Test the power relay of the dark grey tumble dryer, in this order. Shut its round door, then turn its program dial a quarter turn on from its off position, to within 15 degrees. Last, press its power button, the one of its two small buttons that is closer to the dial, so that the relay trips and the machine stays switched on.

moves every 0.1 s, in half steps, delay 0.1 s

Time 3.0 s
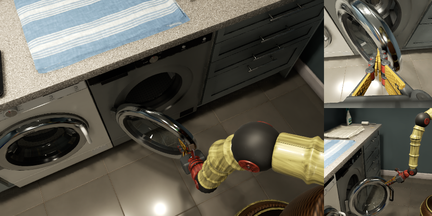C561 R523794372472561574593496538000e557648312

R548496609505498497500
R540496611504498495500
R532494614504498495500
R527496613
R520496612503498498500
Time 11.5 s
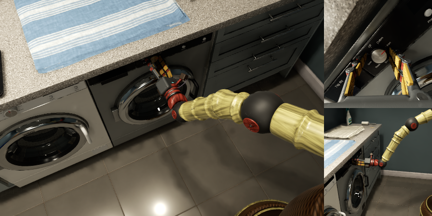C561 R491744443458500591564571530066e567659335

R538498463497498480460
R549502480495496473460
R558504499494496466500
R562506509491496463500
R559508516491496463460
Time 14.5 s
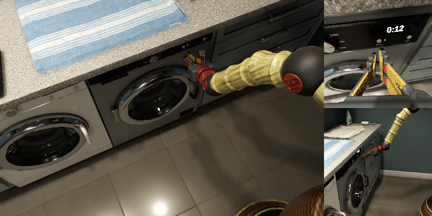C561 R530747444473550582595500531014e583624340

R524488429500500500540
R525486430500500500540
R522484433500500500540
R518486445500500500540
R513490459500502500540
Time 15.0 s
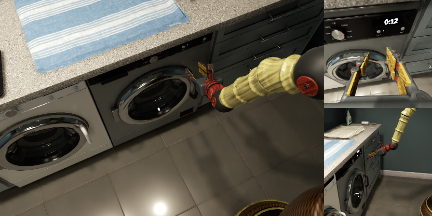C561 R535744428473550582595500531059e584616333

R508494479500502500540
R504496491500500500540
R502496499500500500540
R502496499500500500540
R502496499500500500538
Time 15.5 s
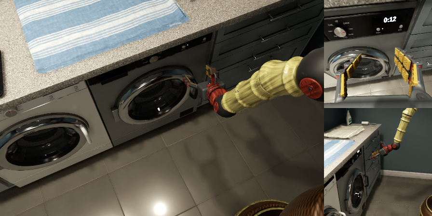C561 R536744425473550582595500531103e584615332

hold
R501496497
hold
hold
hold
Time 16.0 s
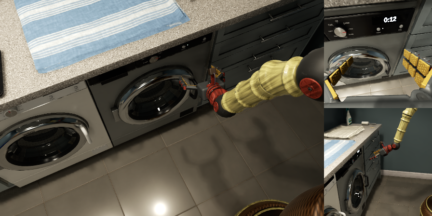C561 R536744425473550582595500531132e584615332

hold
hold
hold
hold
hold
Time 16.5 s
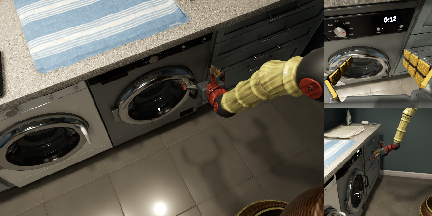C561 R536744425473550582595500531132e584615332

hold
hold
hold
hold
hold
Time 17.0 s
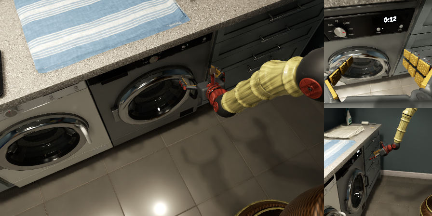C561 R536744425473550582595500531132e584615332

done
